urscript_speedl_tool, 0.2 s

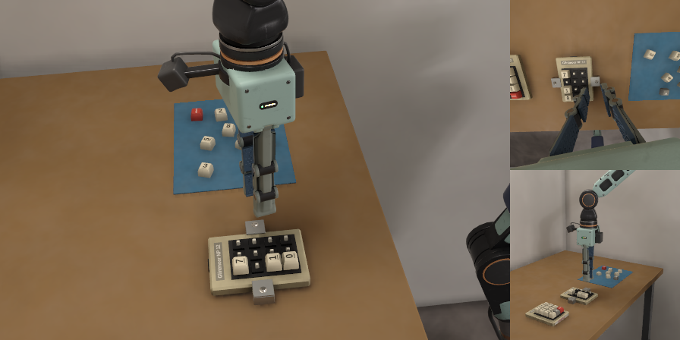R -18 511 560, 0 100 0, -31 0 95, 27. Base. Camera 590, -3 65 76, 100 4 0

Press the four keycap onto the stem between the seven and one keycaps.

speedl(in_tool([-0.055, 0.267, 0.008, 0.00, 0.01, -0.96]), a=5)
rq_move(205)
set_base([0.000, 0.000, 0.00])
